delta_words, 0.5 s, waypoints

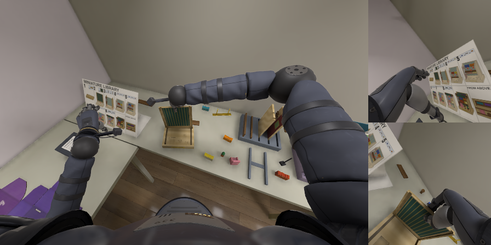R -47 462 455, 3 99 11, -18 -11 98, 3, tips 15 36 124, 20 55 127, 5 54 125, -13 49 122, -27 50 109. L -397 452 375, -27 77 58, 32 64 -69, 96, tips 15 12 123, 21 -106 124, 4 -106 125, -13 -107 122, -28 -104 102. Base. Head 0 52. Camera 667, 0 79 62, 100 0 0

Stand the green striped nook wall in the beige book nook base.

R right 4 down 9 away 1 tipaway 0 close 3t503542476i498473486m500492495r502491495l499500500 L right 0
